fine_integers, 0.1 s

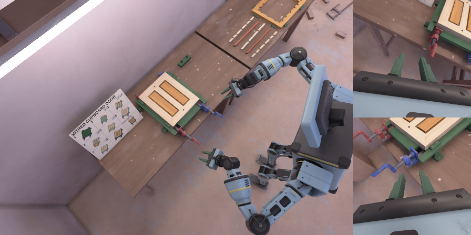R 631 -68 984, 52 54 -66, 73 -68 1, 35. L 565 368 1003, 75 3 -66, 5 -100 1, 35. Base. Camera 520 670 2360, 21 -30 -93, -86 -50 -3
63066,-6815,98406,-23902,-10448,-10791,3465,56485,36815,100262,-28522,-800,-12807,3466,0,0,0

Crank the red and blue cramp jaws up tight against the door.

62394,-4871,98506,-25130,-8585,-11330,3465,59234,33798,99951,-28834,860,-13138,3473,4,-3,0
